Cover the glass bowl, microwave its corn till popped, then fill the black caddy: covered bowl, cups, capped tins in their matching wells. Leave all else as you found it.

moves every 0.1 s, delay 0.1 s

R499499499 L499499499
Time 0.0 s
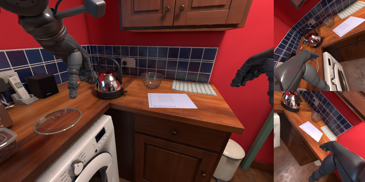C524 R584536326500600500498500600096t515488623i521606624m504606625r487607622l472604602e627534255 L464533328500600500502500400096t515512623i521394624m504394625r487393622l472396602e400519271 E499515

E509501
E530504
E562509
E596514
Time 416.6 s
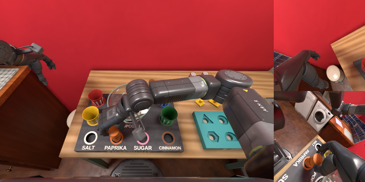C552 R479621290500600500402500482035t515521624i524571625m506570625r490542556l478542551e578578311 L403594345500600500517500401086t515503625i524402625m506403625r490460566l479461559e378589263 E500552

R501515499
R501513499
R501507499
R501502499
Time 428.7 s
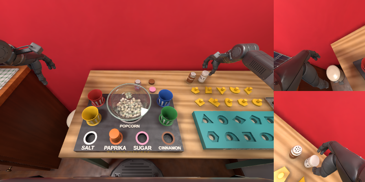C552 R613624386500600500491500600052t515513624i524580626m506580626r490541565l479539559e623569283 L402594345500600500517499401086t515503625i524402625m506403625r490460566l479461559e377589263 E500552

R501499477
R500502483
R499510491
R500514498
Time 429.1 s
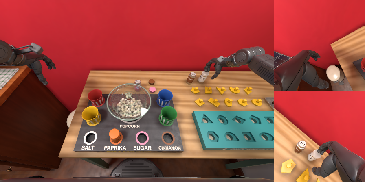C552 R613625378500600500491500600052t515513624i524580626m506580626r490540566l479539560e627568277 L402594345500600500517500401086t515503625i524402625m506403625r490460566l479461559e377589263 E500552

R500514500
R500515498
R501515498m500503501
hold
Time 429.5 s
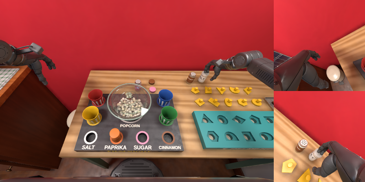C551 R613627379499600503491497600050t515513624i523579625m506578624r490540566l479539560e627569278 L402594346501600500517500401086t515503625i524402625m506403625r490460566l479461559e378589264 E500552

Ri500503500m501504501
hold
R501509498i501504501m501505502
R501502498
R500496499m500505502
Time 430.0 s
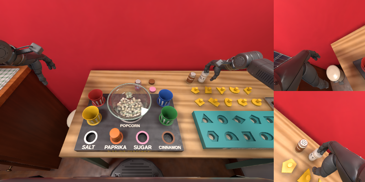C551 R613626379499600503491497600052t515513625i524580625m506579625r490540566l479539560e627569277 L402594346500600500517500401086t515503625i524402625m506403625r490460566l479461559e378589264 E500552

R500491500
R499490506i500499500m500503501
R498493514i499498500m500498500
R497497518m500497499
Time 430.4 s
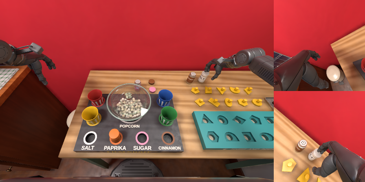C552 R613624380499600500491500600055t515513624i524582626m506584626r490540566l479539560e625568279 L402594345500600500517500401086t515503625i524402625m506403625r490460566l479461559e377589263 E500552

R498499518
R499503513
R500509505
R500512500
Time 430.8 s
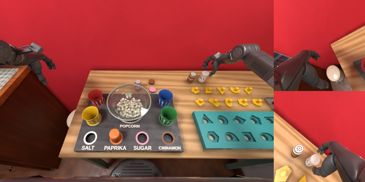C552 R612625386500600499491500600053t515513624i523580626m506581625r490540566l479539560e621570285 L402594345500600500517499401086t515503625i524402625m506403625r490460566l479461559e377589263 E500552

R500511498
R500508498
hold
R500500500
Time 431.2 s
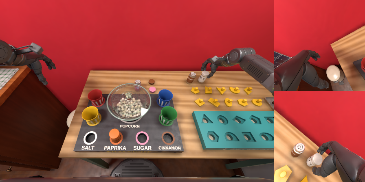C552 R612630386500600500491500600053t515513624i523580626m506581625r490540566l479539560e621571285 L402594345500600500517500401086t515503625i524402625m506403625r490460566l479461559e377589263 E500552

hold
hold
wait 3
R499498499
hold
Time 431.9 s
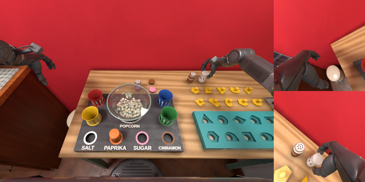C552 R612630386500600500491500600053t515513624i523580626m506581625r490540566l479539560e620571285 L402594345500600500517500401086t515503625i524402625m506403625r490460566l479461559e377589263 E500552

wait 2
Rt500505500i500495500m500495500
hold
Ri500495500m500495500
Rt500504500i500494500m500495500
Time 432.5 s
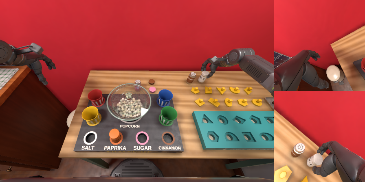C552 R612629386500600500491500600044t515517625i523576626m506576625r490540566l479539560e620571285 L402594345500600500517500401086t515503625i524402625m506403625r490460566l479461559e377589263 E500552

Rt500504500i500494500m500495500
Rt500504500i500493500m500495500
Rt500500499i500498500m500499500
Rt501510498i500495498m500496498r500500499l500500499
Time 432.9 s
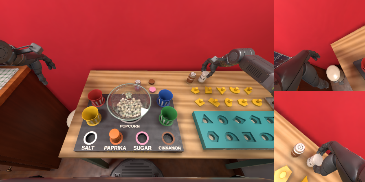C552 R612629386500600500491500600038t515519625i524571626m506572626r490540566l479539560e620571285 L402594345500600500517500401086t515503625i524402625m506403625r490460566l479461559e377589263 E500552

Rt502521495i499491497m500492497r500500497l500500497
Rt502528493i499487496m499489496
Rr500500497
Ri498486497m499488497r500500497l501501497
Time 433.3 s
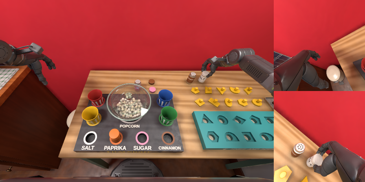C552 R612630386500600500491500600035t515521624i524571625m506571625r490540563l479539557e620571285 L402594345500600500517500401086t515503625i524402625m506403625r490460566l479461559e377589263 E500552

Rm500488496
Rt503525493r500500497
Rr500501497l500500498
Rt503522495i498488497m500490497l500500498
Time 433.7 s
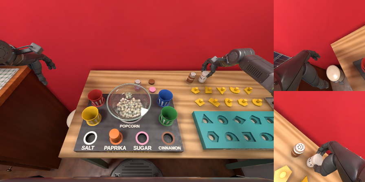C552 R612630386500600500491500600035t514521624i524570626m506571625r490540560l479540554e620571285 L402594345500600500517500401086t515503624i524402625m506403625r490460566l479461559e377589263 E500552

R500492499t503517497i499490498m500492498r500501497l500500498
R500481498t503518496l500501498
R500467499t502518496r500501498
R500455499e505479498
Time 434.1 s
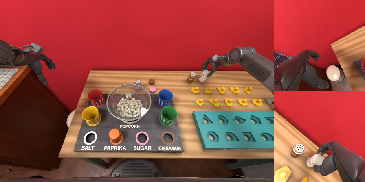C552 R612625386500600500491500600035t515521624i524571626m506571625r490541557l478541552e622569284 L402594345500600500517499401086t515503625i524402625m506403625r490460566l479461559e377589263 E500552

R499446499t501519495i498489497r500501499l500501499e504477500
R500442499t502522495i498488497m500490497r500502499
R496442498t502524493i498486496m500489496
R492444495500499500500t502526493m500488496
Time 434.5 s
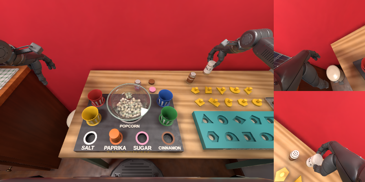C552 R612600386500600500491500600035t515521624i524570626m506571625r490543556l478542551e623560285 L402594345500600500517500401086t515503625i524402625m506403625r490460566l479461559e377589263 E500552

R482451488500497500500
R470462481500495500500
R459475475500493500500
R455488472500492500500e507495491
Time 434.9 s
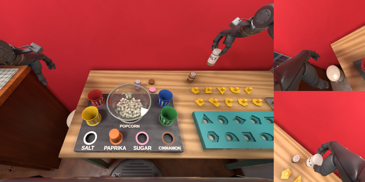C552 R603585381500600500486500599035t515521624i524570625m506571625r490543556l478542551e625555282 L402594345500600500517499401086t515503625i524402625m506403625r490460566l479461559e377589263 E500552

R451496470499492500500e506497491
R452499471499492500500e504498494
R451499471500492500500
R452499471500492501500
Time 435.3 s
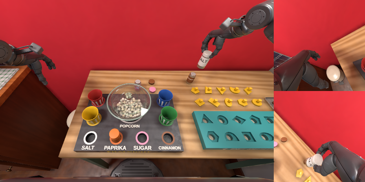C552 R583583369501600500475500597035t515521624i524570625m506571625r490543556l478542551e627554280 L402594345500600500517499401086t515503625i524402625m506403625r490460566l479461559e377589263 E500552

R452499470499492501500
R451499470499492501500
R452499471500492500500
R452499471500492500500
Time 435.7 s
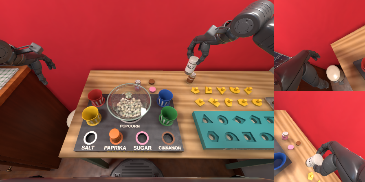C552 R563583357500600500464500593035t515521624i524570625m506571625r490543556l478542551e626555282 L402594345500600500517499401086t515503625i524402625m506403625r490460566l479461559e377589263 E500552

R451499471500492500500e489496515
R452499471499492501500e488496516
R452498471500492501500t504526493e484497519
R452499470500492500500e481496522
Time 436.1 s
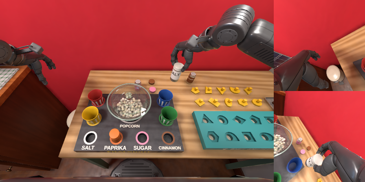C552 R540583344500600500453500588035t515521624i524570625m506571625r490543556l478542551e621554288 L402594345500600500517499401086t515503625i524402625m506403625r490460566l479461559e378589263 E500552

R452498470500492500500
R453499471499492500500
R451499471499492501500
R452499471500492501500
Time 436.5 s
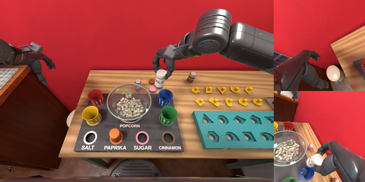C552 R522583334500600500444500583035t516521624i524570625m506571625r490543556l478542551e610552299 L402593345500600500517500401086t515503625i524402625m506403625r490460566l479461559e378589263 E500552

R453499470500492501500
R453499470500492500500
R453499470500492500500
R452498470500492500500e453490521
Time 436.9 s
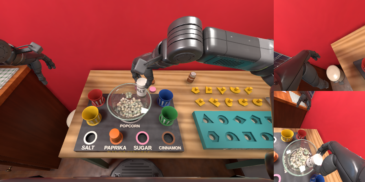C552 R502583322500600500435500576035t516521624i524570625m506571625r490543556l478542551e593550309 L402593345500600500517500401086t515503625i524402625m506403625r490460566l479461559e378589263 E500552

R453498471500492501500
R453499471500492501500
R454499471500492501500
R454499471500492500500
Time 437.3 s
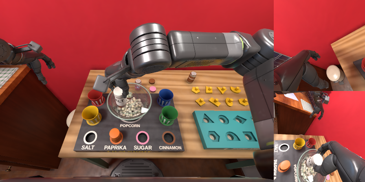C552 R482582310500600500426500568035t516521624i524570625m506571625r490543556l478542551e573547316 L403593345500600500517499401086t515503625i524402625m506403625r490460566l479461559e378588263 E500552

R453499471500492500500
R453500470500492501500
R456506471500493501500e451489497
R458516473500493501500e456478493
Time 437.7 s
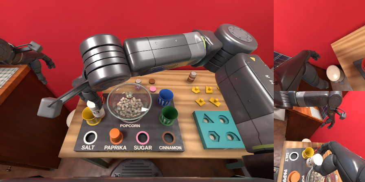C552 R462583298500600499419500559035t516521624i524570625m506571625r490543556l478542551e552544316 L403593345500600500517499401086t515503625i524402625m506403625r490460566l479461559e378588263 E500552

R467530479501494501500e465484493
R481544487500496501500e476514497
R491549493e486535501
R498551498e493554501
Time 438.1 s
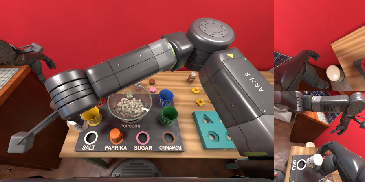C552 R450598291500600500415500553035t516521624i524570625m506571625r490543556l478542551e541548315 L403594346500600500517500401086t515503625i524402625m506403625r490460566l479461559e379589264 E500552

R501543499e498557499
R502532499e500550496
R502518499e500531496
Re500513498
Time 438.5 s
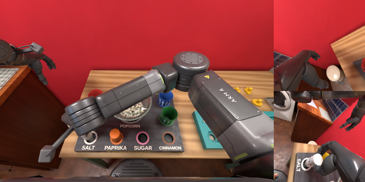C552 R449615290500600499415500553035t516521624i524570625m506571625r490543556l478542551e541567314 L403594345500600500517499401086t515503625i524402625m506403625r490460566l479461559e378589263 E500552

R501501499
hold
Rt502526492m500489496
hold
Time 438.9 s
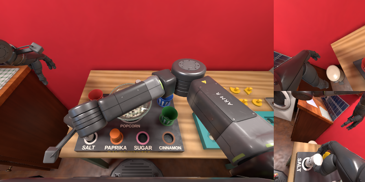C552 R449616290500600499415500553035t516521624i524570625m506571625r490543556l478542551e542568314 L403594345500600500517500401086t515503625i524402625m506403625r490460566l479461559e378589263 E500552

hold
R503498499
hold
R502499500
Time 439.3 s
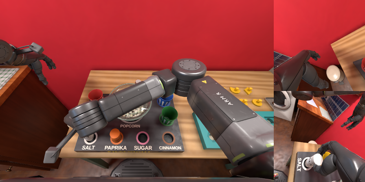C552 R449616290499600500415500553035t515521624i524570625m506571625r490543556l478542551e542568314 L403594345500600500517500401086t515503625i524402625m506403625r490460566l479461559e378589263 E500552

hold
hold
hold
R500506499e498513497
R500514499e498525494
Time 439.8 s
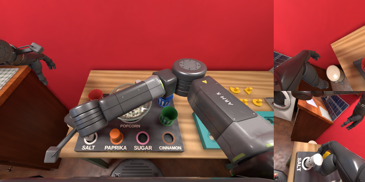C552 R449617290499600500415500553035t515521624i524570625m506571625r490543556l478542551e542570314 L403594345500600500517500401086t515503625i524402625m506403625r490460566l479461559e378589263 E500552

R500517499e500532492
R501516499501500500500e500530491
R501515499e501524492
R501514499e501519493
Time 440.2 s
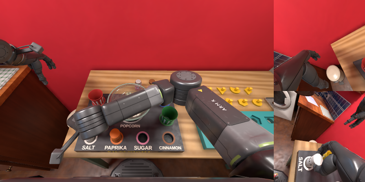C552 R449624290500600500415500553035t515521624i524570625m506571625r490543556l478542551e543582311 L403594345500600500517500401086t515503625i524402625m506403625r490460566l479461559e378589263 E500552

R501508499500500500500e501511496
Re499505498
hold
hold
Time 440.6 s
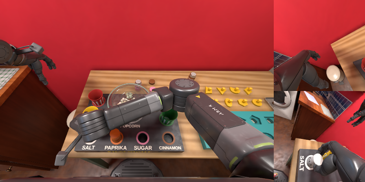C552 R449627290500600500415500553035t515521624i524570625m506571625r490543556l478542551e543585310 L403594345500600500517500401086t515503625i524402625m506403625r490460566l479461559e378589263 E500552

Rt501513497i498493498m500494498
Rt501500500i500499500m500499500
Rt500499500i500501500m500501500
Rt500499500i500502500m500502500
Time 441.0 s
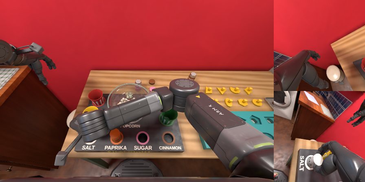C552 R449627290500600500415500553037t516519624i524571625m506571625r490543556l478542551e543585310 L403594345500600500517500401086t515503625i524402625m506403625r490460566l479461559e378589263 E500552

Rt500499500i500502500m500502500
Rt500498500i500503500m500503500
Rt500492500i500509500m500508500r500498504l500499503
Rt499488500i500513500m500513500
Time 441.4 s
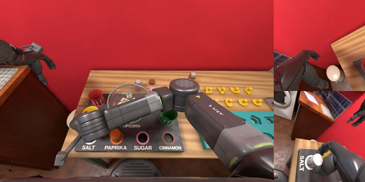C552 R449627290500600500415500553045t516516624i524576626m506576625r490543556l478542551e543585310 L403594345500600500517500401086t515503625i524402625m506403625r490460566l479461559e378589263 E500552

Ri500512500r500498507l501498506
Rm500507500r500500504l500499503
Rt500498500r500500504l501498503
Rl501499503
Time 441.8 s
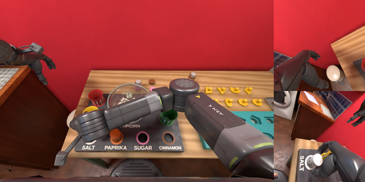C552 R449627290500600500415500553066t515506624i524587626m506587625r490541563l478540556e543585310 L403594345500600500517500401086t515503625i524402625m506403625r490460566l479461559e378589263 E500552

Rr500500502
Rr500500502
R501493500l500500501
R501481500r500499501l500500501
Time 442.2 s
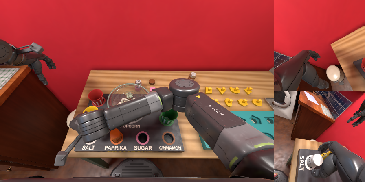C552 R449626290500600500415500553067t515506624i524587626m506587625r490541565l479539559e543584310 L403594345500600500517500401086t515503625i524402625m506403625r490460566l479461559e378589263 E500552

R502467500
R504455502e496474508
R511451509e504456513
R520455518500501500500e519451515
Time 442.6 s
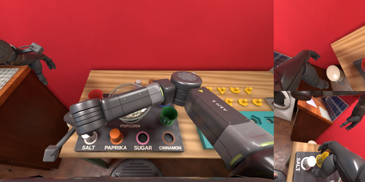C552 R451609292500600500415500553067t515506624i524587626m506587625r490540566l479539559e543573314 L403594345501600500517500401086t515503625i524402625m506403625r490460566l479461559e378589263 E500552

R530467527500502500500e532465511
R538480534500503500500
R541493537500503500500
R542498539500503500500
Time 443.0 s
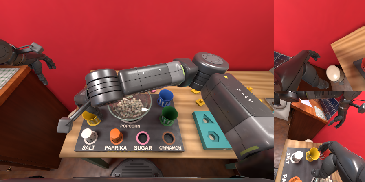C552 R465600306500600500417500556067t515506624i524587626m506587625r490540566l479539559e560564317 L403594345500600500517500401086t515503625i524402625m506403625r490460566l479461559e378589263 E500552

R542499539500503500500
R541499538
R541499538500503500500
R541499538500503500500
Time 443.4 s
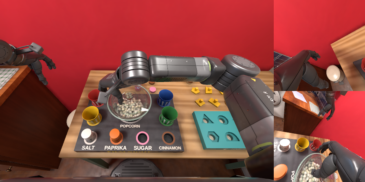C552 R483600324499600500420499560067t515506624i524587626m506587625r490540566l479539559e580565314 L403594345501600500517500401086t515503625i524402625m506403625r490460566l479461559e378589263 E500552

R542500538500503499500
R542500539500503499500
R541499538500503500500
R542499538500503500500e527497487
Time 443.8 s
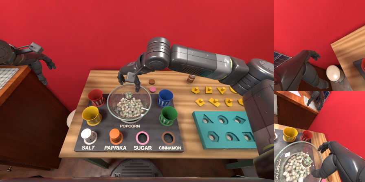C552 R498600339500600500422500562067t515506624i524587626m506587625r490540566l479539559e594565308 L402594345500600500517500401086t515503625i524402625m506403625r490460566l479461559e378589263 E500552

R542499538500503500500e523496488
R541499538500503500500e520496489
R541502538
R540506537501502500500
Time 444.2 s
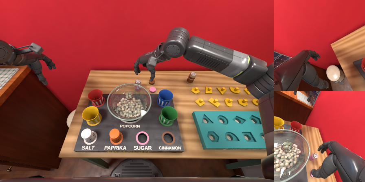C552 R515601355500600499424500565067t515506624i524587626m506587625r490540566l479539559e603564303 L402594345500600500517500401086t515503625i524402625m506403625r490460566l479461559e378589263 E500552

R536518532501503500500
R529533525
R519546516500501500500
R510552508
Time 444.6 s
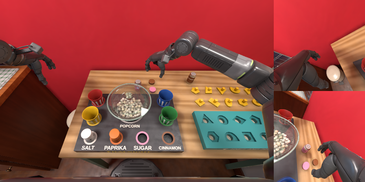C552 R527613366500600500426500567067t515506624i524587626m506587625r490540566l479539559e605570300 L402594345500600500517500401086t515503625i524402625m506403625r490460566l479461559e378589263 E500552

R503554502
R501552499e496521496
R500544498e495515498
R501532498e496513498
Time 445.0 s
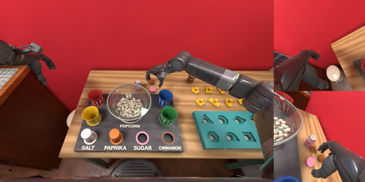C552 R528635367500600500426500567067t515506624i524587626m506587625r490540566l479539559e604579299 L402594345500600500517499401086t515503625i524402625m506403625r490460566l479461559e378589263 E500552

R501518499
R501507499
hold
hold
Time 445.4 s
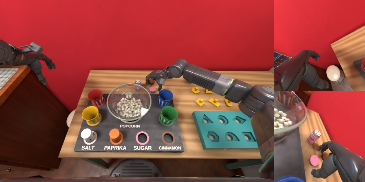C552 R528640367500600500426500567067t515506624i524587626m506587625r490540566l479539559e603581298 L402594345500600500517500401086t515503625i524402625m506403625r490460566l479461559e378589263 E500552

hold
R501507499t500506500i500495500m500495500
R501514500
R502517499m500495500
R502513499t500505500i500495500m500495500
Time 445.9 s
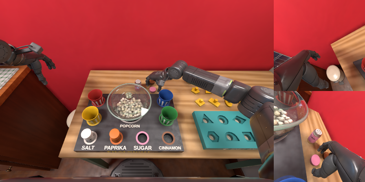C552 R528644367500600500426500567058t515511624i524583626m506583625r490540566l479539559e602583298 L402594345500600500517500401086t515503625i524402625m506403625r490460566l479461559e378589263 E500552

R501507499t500504500i500495500m500495500
Rt500504500i500495500m500495500
Rt500504500i500495500m500495500
Rt500504500i500494500m500495500
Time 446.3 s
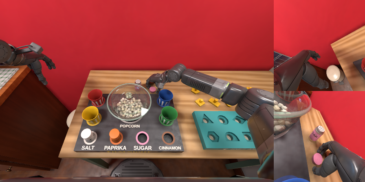C552 R528647367500600500426500567048t515515624i524578626m506577625r490540566l479539559e601584298 L402594345500600500517500401086t515503625i524402625m506403625r490460566l479461559e378589263 E500552

Rt500504500i500494500m500495500
Rt500504500i500494500m500495500
Rt500504500i500494500m500495500
Rt500499500i500499500m500495500
